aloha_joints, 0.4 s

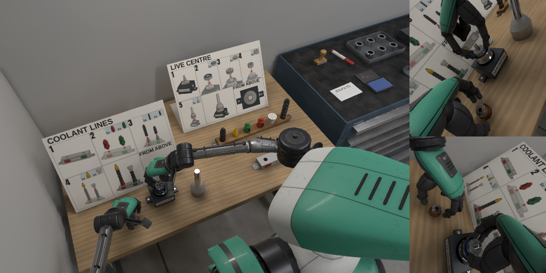R joints 87 -10 -91 61 67 -53 28, 499 252 941, 0 0 -100, 64 77 0, 29, tips 15 25 124, 24 69 125, 6 69 125, -10 43 56, -22 42 51. L joints 93 92 -106 111 92 -36 -15, 437 373 892, 0 1 -100, -87 49 0, 46, tips 15 -16 124, 24 -77 125, 7 -77 126, -10 -41 66, -22 -40 59. Torso joints 280. Base. Camera -101 337 1932, 57 -25 -78, -42 -91 -1
[1.616, 1.614, -1.858, 1.944, 1.602, -0.633, -0.257, 0.48, 0.015, -0.016, 0.124, 0.024, -0.077, 0.125, 0.007, -0.077, 0.126, -0.010, -0.041, 0.066, -0.022, -0.040, 0.059, 1.521, -0.180, -1.594, 1.073, 1.161, -0.921, 0.491, 0.30, 0.015, 0.025, 0.124, 0.024, 0.069, 0.125, 0.006, 0.069, 0.125, -0.010, 0.043, 0.056, -0.022, 0.042, 0.051, 0.280, 0.000, 0.000, 0.000]

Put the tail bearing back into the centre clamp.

[1.608, 1.609, -1.864, 1.939, 1.600, -0.619, -0.257, 0.48, 0.016, -0.017, 0.124, 0.024, -0.077, 0.125, 0.007, -0.077, 0.126, -0.010, -0.041, 0.066, -0.021, -0.040, 0.059, 1.572, -0.176, -1.543, 1.092, 1.192, -0.982, 0.479, 0.60, 0.014, 0.010, 0.124, 0.024, 0.083, 0.125, 0.006, 0.083, 0.125, -0.010, 0.041, 0.061, -0.021, 0.040, 0.055, 0.280, 0.000, 0.000, 0.000]
